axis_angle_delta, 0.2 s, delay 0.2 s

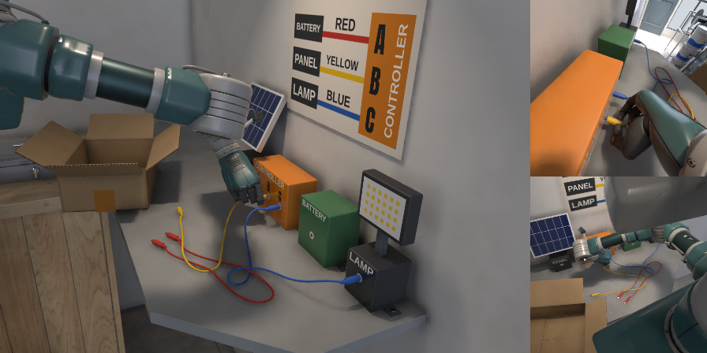R 567 -57 951, 38 6 -92, -15 -98 -13, 0, tips 18 35 106, 19 55 108, 7 45 63, -10 43 55, -22 42 50. Base. Camera 87 -869 1410, 48 79 -38, 86 -51 3

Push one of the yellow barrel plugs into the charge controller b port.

position: 0.5 -0.3 0.0; rotation: -0.08 -0.59 -0.81 0.3; thumb: 0.4 2.1 -1.3; index: 0.5 -1.9 -1.5; middle: 0.0 0.0 0.0; ring: 0.0 0.0 0.0; little: 0.0 0.0 0.0
base: 0.0 0.0 0.0
